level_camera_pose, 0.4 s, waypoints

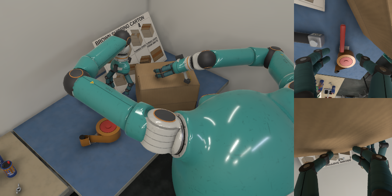R 64 753 977, -73 54 42, -58 -16 -80, 47, tips 0 -33 146, 12 32 147, -12 30 147. L -125 805 909, -11 98 -17, 87 0 -50, 66, tips 0 42 145, 12 -40 147, -12 -41 146. Base. Camera 1786, 0 69 73, 100 0 0
R516688494427554542442484420047t500500500i500500500m500500500 L469701477489598483587500450066t500500500i500500500m500500500 B500500500

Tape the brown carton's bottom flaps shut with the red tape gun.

R516690494428556541442483421043t500503499 L468706477489598483588501452066t500499499
